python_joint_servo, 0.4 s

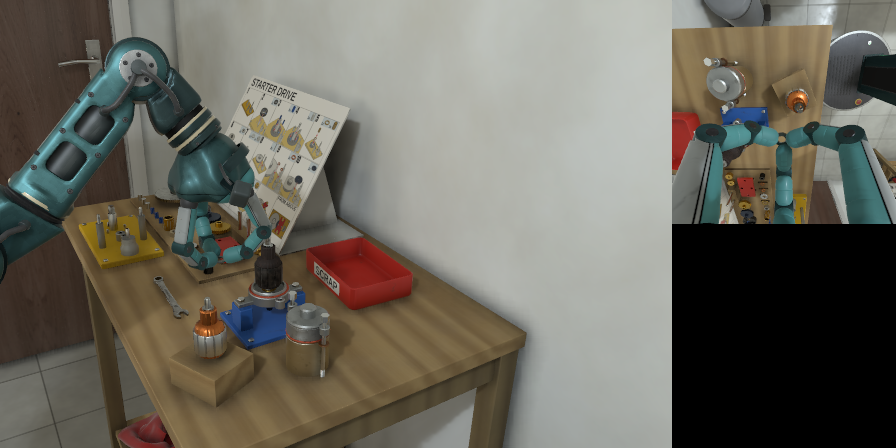R joints -1 13 123 -22 -100 -156, 458 -37 159, 1 0 -100, -82 57 -1, 10, tips 0 -16 136, 10 6 136, -10 6 136. Torso joints 715. Base. Camera 187 -659 494, 54 75 -39, 81 -58 2
arm.servo_j([-0.009, 0.225, 2.149, -0.384, -1.746, -2.719])
arm.gripper.move(0.010)
arm.move_thumb(0.000, -0.016, 0.136)
arm.move_index(0.010, 0.006, 0.136)
arm.move_middle(-0.010, 0.006, 0.136)
torso.move(0.715)
base.move(0.000, 0.000, 0.000)

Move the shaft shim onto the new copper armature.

arm.servo_j([0.034, 0.138, 2.183, -0.379, -1.706, -2.709])
arm.gripper.move(0.000)
arm.move_thumb(0.000, -0.014, 0.134)
arm.move_index(0.008, 0.004, 0.134)
arm.move_middle(-0.008, 0.005, 0.133)
